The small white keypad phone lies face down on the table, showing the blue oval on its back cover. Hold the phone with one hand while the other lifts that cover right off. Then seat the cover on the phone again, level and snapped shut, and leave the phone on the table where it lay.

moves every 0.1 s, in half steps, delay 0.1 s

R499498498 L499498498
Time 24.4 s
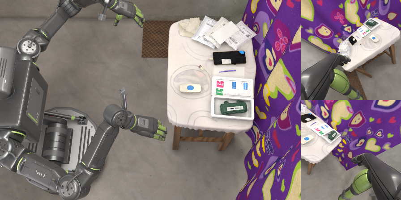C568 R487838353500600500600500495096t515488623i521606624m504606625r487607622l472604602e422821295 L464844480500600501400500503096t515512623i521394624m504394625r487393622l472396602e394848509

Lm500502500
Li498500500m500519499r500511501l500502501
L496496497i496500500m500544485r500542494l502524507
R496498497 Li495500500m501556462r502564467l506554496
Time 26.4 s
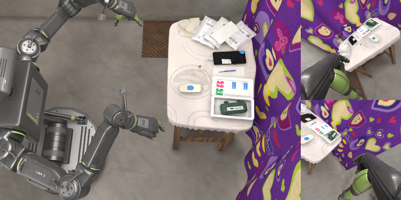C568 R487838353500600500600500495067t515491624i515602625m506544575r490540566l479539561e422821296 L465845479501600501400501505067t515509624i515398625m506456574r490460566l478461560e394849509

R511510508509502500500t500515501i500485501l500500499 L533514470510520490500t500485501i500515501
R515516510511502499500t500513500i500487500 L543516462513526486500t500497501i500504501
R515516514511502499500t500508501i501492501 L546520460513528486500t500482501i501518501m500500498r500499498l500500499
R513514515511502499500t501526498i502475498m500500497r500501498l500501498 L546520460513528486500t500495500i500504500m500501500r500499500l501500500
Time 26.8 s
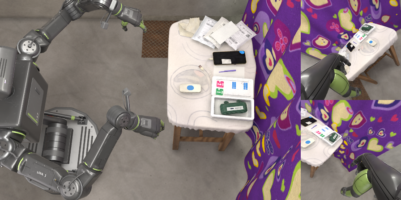C568 R491842356500600507600500494042t515507624i515585625m506544574r490540566l479539560e423824296 L474849472510599509403508523047t515496625i515412626m506456574r490460566l478461560e399852506

R513516515513500499500t500510500i501490500m500500499r500500499l500500499 L546520460514528483500t501480499i501519499m500500499r500499499l501500499
R515516514513500499500t501527495i502475495m500500497r500501498l501500498 L545520458514528483500t500504499i500495499m500500501r500500501l501500500
R515516514512502498500t500489500i499512500m500500502r500500501l501500501 L545520458514530483500
R515516514511502499500 L546520460514530483500i499490500
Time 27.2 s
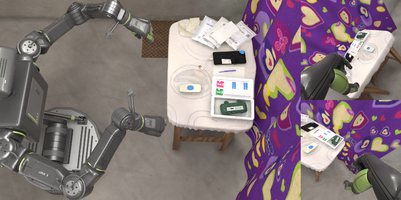C568 R494846360501599517600500493011t516528623i517565624m506544572r490541564l479539558e424827297 L486854464524596516412515545037t515489625i516417625m506456574r490460566l479461559e403856501

R514514513511502499500t499482502i498518502m500500502 L545520461514528485500
R514514513512502498500 L545520461514528485500t500501500
R514516513512502498500 L545520461512528484500
R517516514511502499500 L546522460512528484500
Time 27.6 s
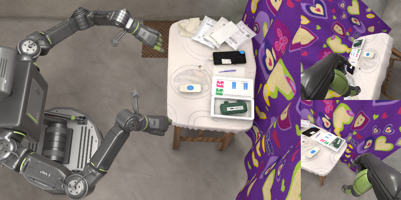C568 R498849364503597525600499492038t515510625i515583625m506544574r490540566l479539559e425831299 L497859456538590518426518565043t515493624i515413626m506456574r490460566l479461559e408859496

R515516514511502499500 L547520462514528483500
R515514514512502498500 L546520463514528483500
R514516513513502499500 L546520463514528483500
R514516513512500500500 L545522461514528485500
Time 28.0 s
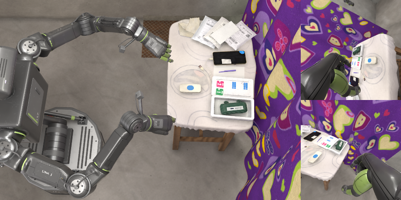C568 R502853367504594533600500490039t515510625i515583626m506544574r490540566l479539559e426835300 L508864447553583517444518581043t515493624i515413626m506456574r490460566l479461559e413862490

R515516514511500499500 L546522460514528485500
R515516514512502498500 L547522462512528484500
R515516514512502498500 L547522465512528484500
R515516514511502499500 L546522463514528485500
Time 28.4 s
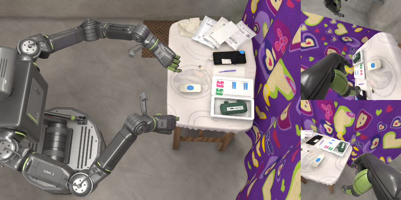C568 R506857371505591542599500490039t515510625i515583626m506544574r490540566l479539559e426838302 L519869439565575512465514593043t515493624i515413626m506456574r490460566l479461559e418863482

R515514514511502499500 L546522463514528485500
R515514514512502498500 L547522465514528483500
R515516514512502498500 L545524466514528483500
R515516514511502499500 L545526466514528485500
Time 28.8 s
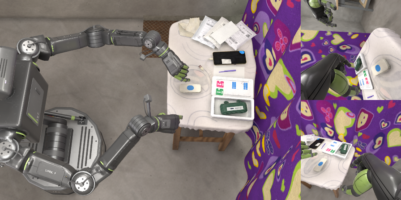C568 R510861375506587549599499488039t515510625i515583626m506544574r490540566l479539559e427842304 L531875431575567505487507599043t515493624i515413626m506456574r490460566l479461559e425862472

R511514512509502500500 L538520470513526486500
R507510508509502500500 L527516478509518488500
R503502505 L514510488507510492500
hold
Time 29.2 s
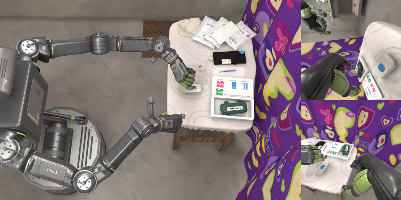C568 R512864377507584554599500487039t515510625i515583626m506544574r490540566l479539559e427844306 L538879425580560498502500600043t515493624i515413626m506456574r490460566l479461559e429859462

hold
R497498499
hold
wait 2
R496496497 L496496500
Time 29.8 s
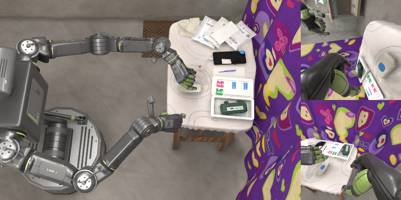C568 R512864377507584554599500487039t515510625i515583626m506544574r490540566l479539559e427844306 L538879425580560498502500600043t515493624i515413626m506456574r490460566l479461559e429859462

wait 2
L497496499
hold
R497500499
R497508499e500514504 L497506499e503506496
R497524499e500530504 L497522499e503520496
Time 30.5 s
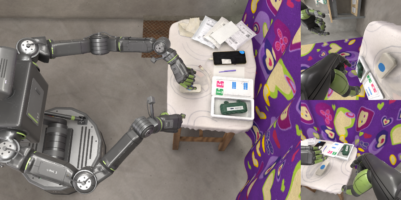C568 R512864377507584554599500487039t515510625i515583626m506544574r490540566l479539559e427845306 L537879426580560498502500600043t515493624i515413626m506456574r490460566l479461559e429860463

R498540501e501538502 L497540499e502534495
R498540501e500538500 L497542499e502536495
R499532498e500534500 L497532499e503530496
R497524499e501530502 L497524499e503526498
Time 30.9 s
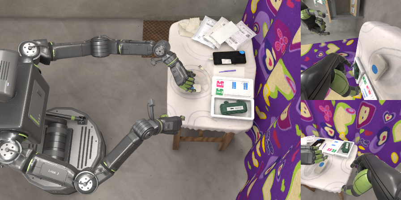C568 R512872377507584554599500487039t515510625i515583626m506544574r490540566l479539559e427853306 L537888426580560498502500600043t515493624i515413626m506456574r490460566l479461559e429867462

R497526499e501530502 L497526499e503528498
R497528499e501532502 L497528499e503530496
R499528498e501532502 L497528499e503530496
R499528498e501532502 L497528499e503530496
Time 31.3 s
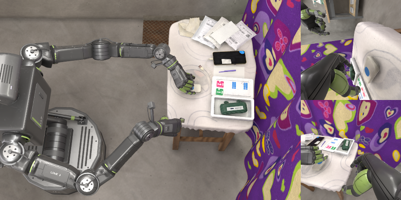C568 R512879377507584554599500487039t515510625i515583626m506544574r490540566l479539559e427860306 L537894426580560498502500600043t515493624i515413626m506456574r490460566l479461559e429874462

R497524499e501530502 L497524499e503528498
R497512499e502520503 L499512498e503520498
Le503508498
hold
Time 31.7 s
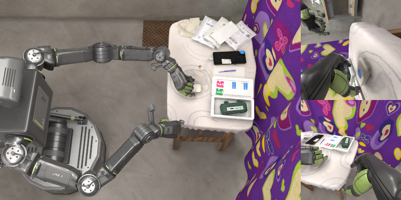C568 R512884377507584554599500487039t515510625i515583626m506544574r490540566l479539559e427865306 L537899425580560498502500600043t515493624i515413626m506456574r490460566l479461559e429879463

hold
hold
R498500501 L497508502
L496514505
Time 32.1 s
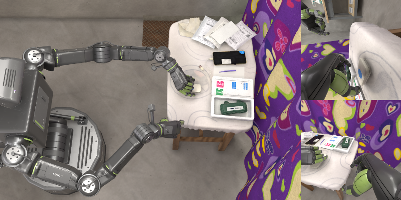C568 R512883377507584554599500487039t515510625i515583626m506544574r490540566l479539559e427865306 L537899425580560498502500600043t515493624i515413626m506456574r490460566l479461559e429879463

L496516505
L497514502
L497516499
L497518499
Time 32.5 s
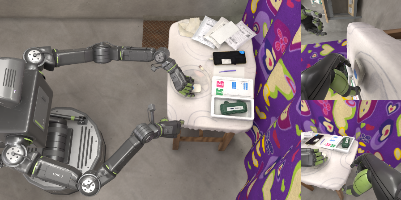C568 R512883377507584554599500487039t515510625i515583626m506544574r490540566l479539559e427865306 L537903426580560498502500600043t515493624i515413626m506456574r490460566l479461559e428881463

L497518499
L497514499
hold
Lt502499500i500501500
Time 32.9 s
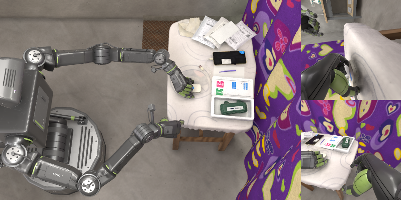C568 R512883377507584554599500487039t515510625i515583626m506544574r490540566l479539559e427865306 L537906426580559498502500600043t513493624i514413626m506456574r490460566l479461559e428882462

Lt502492500i501508500m500500498r500500499l500500499
Lt503485499i502514499m500500497r500500497l500500497
Lt503482499i502517499m500500497
L498498501t503482498i502517498m500500497r500500497
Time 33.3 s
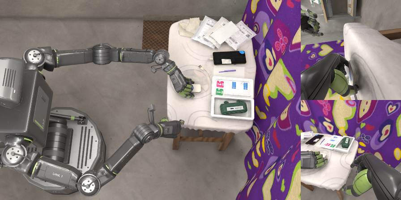C568 R512883377507584554599500487039t515510625i515583626m506544574r490540566l479539559e427865306 L537906426580559498502500600027t513482624i515423625m506456572r490460563l479461557e428882462

L498494501t503484497i502516497m500500497r500500497l501499497
L497492499t503484497i502516497m500500497
Lt502484497i502517497m500500497r500500497
Lm500500497r500499497l500500498
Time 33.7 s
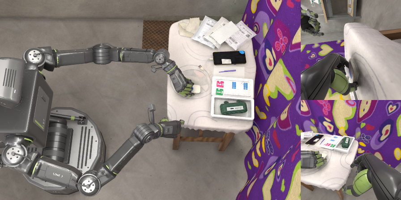C568 R512884377507584554599500487039t515510625i515583626m506544574r490540566l479539559e427865306 L537905426580560498502500600024t515480624i516425625m506456568r490460560l479460554e428882463

Lm500500497l500500498
hold
Lt500484497i501516497m500500497r500499498l500499498
hold
hold
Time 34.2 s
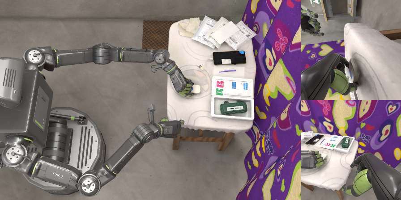C568 R512883377507584554599500487039t515510625i515583626m506544574r490540566l479539559e427865306 L537905426580560498502500600024t515480624i515426625m506456564r490459557l479460552e428882463

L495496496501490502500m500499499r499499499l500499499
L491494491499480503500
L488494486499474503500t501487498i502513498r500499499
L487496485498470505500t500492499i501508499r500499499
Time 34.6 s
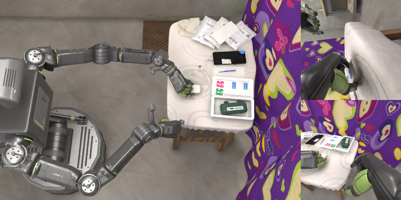C568 R512883377507584554599500487039t515510625i515583626m506544574r490540566l479539559e427865306 L536905426579561506492500600025t514480624i515426625m506455563r490458556l478458551e426884465

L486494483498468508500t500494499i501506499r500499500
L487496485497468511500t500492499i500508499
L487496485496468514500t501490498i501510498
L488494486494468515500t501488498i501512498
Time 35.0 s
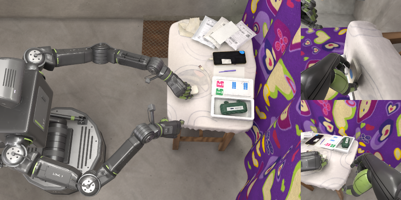C568 R512883377507584554599500487039t515510625i515583626m506544574r490540566l479539559e427865306 L533905423571566524469500595025t514481624i515425625m506455563r490457556l478458550e426885464

L490494487493470516500t501486497i501514497
L490494487491470517500t501484497i501515497
L490494490489472518500i502516497
L490494490487474519500t501484497
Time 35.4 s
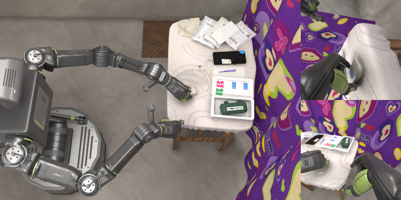C568 R512884377507584554599500487039t515510625i515583626m506544574r490540566l479539559e427865306 L531904421556576534448500585025t514480624i515426625m506455563r490457556l478458550e429883459

L492494491486474519500
L492494491485474518500
L491496491485476518500
L492496493483478519500
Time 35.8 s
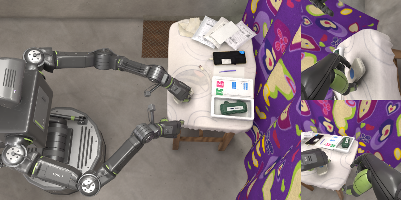C568 R512884377507584554599500487039t515510625i515583626m506544574r490540566l479539559e427865306 L528904419537586534432500573025t514480624i516426625m506455563r490457556l478458550e431880453

L493494495482478517500
L493494495479478516500
L493494495479478516500
L492496498479478516500
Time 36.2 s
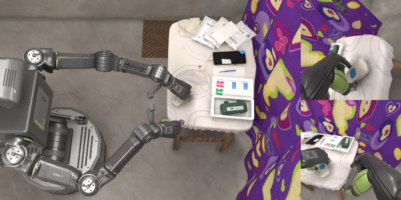C568 R512884377507584554599500487039t515510625i515583626m506544574r490540566l479539559e427865306 L527904417520594526420500560025t513480624i516426625m506455563r490457556l478458550e433877450

L492498498477480515500
L494496497476480514500
L494496497476480514500
L492496498475482512500
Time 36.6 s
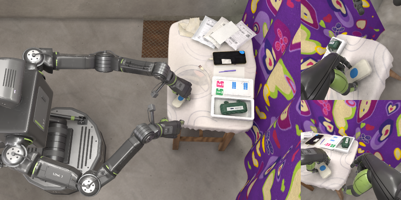C568 R512884377507584554599500487039t515510625i515583626m506544574r490540566l479539559e427865306 L525904416506599511412500547025t513480624i516426625m506455563r490457556l478458550e433875448

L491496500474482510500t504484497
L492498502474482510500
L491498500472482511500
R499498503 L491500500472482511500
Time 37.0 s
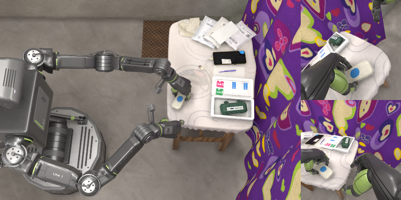C568 R512883377507584554599500487039t515510625i515583626m506544574r490540566l479539559e427865306 L523904415497600491406500534025t514480624i516426625m506455563r490457556l478458550e432877450

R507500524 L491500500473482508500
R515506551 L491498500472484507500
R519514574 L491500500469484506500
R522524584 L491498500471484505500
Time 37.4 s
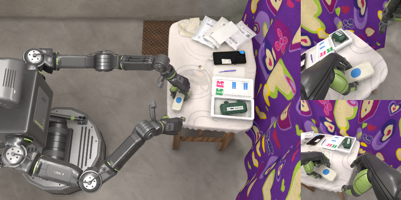C568 R515885385507584554599500487039t515510625i515583626m506544574r490540566l479539559e430864316 L521904414493595468402500521025t515480624i516426625m506455563r490457556l478458550e430882452

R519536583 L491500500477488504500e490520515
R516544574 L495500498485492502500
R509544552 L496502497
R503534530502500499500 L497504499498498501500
